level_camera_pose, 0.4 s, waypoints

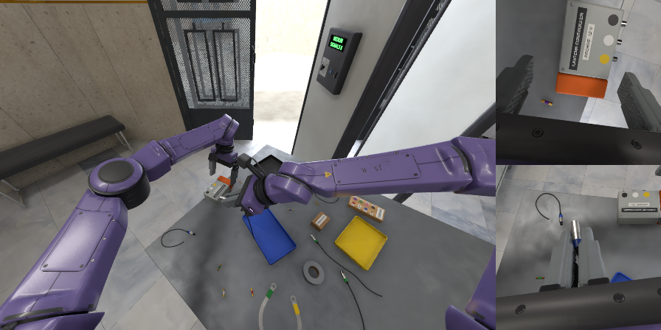R -54 395 265, -72 66 24, 32 0 95, 9. L -103 507 455, -13 97 -22, -86 0 51, 94. Base. Head 0 44. Camera 592, 0 70 72, 100 0 0
R486599316428566524532500595009 L474627364487597478414500551094 B500500500 E500500

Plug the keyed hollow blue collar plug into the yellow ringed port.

R487599316428566524532500595000 L474627364487597477414500551094
